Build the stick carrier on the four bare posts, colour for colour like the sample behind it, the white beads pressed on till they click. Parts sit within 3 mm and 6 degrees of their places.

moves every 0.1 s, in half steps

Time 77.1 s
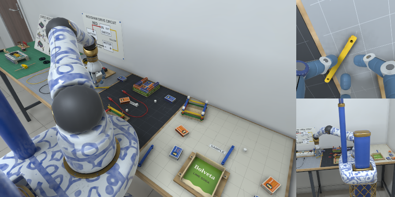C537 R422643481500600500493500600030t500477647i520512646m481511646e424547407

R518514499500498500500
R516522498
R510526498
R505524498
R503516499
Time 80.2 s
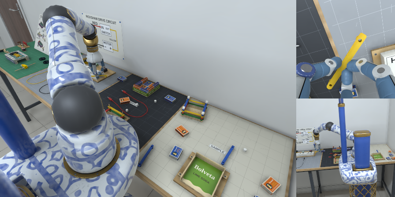C537 R425629480500600500492500600007t500485647i507507645m493507644e426537404

B498498500
Rm501496499 B491491500
B481482500
B471474500
B465469500
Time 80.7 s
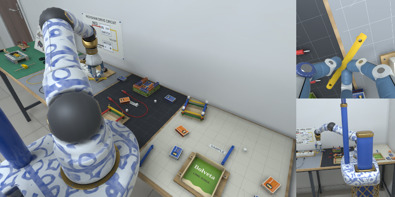C537 R426629471500600500492500600007t500485647i507507645m493507645e427538395

B462466500
B463466500
B467470499
B474477499
B483485500
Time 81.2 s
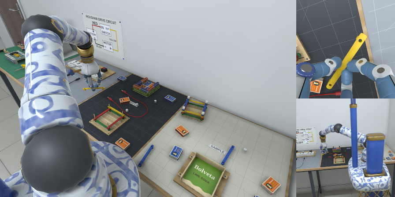C537 R427629448500600500492500600007t500485647i507506645m493507645e428537371

hold
hold
R501502503
hold
hold
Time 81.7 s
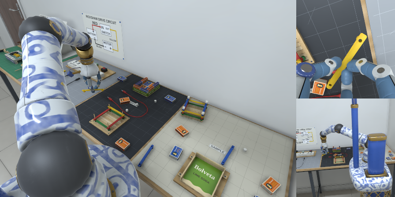C537 R427629445500600500492500600007t500485647i507507645m493507645e428538368

hold
R502500496500502500500
R511498474500514500500
R523498449497528501500
R528498436497538501500
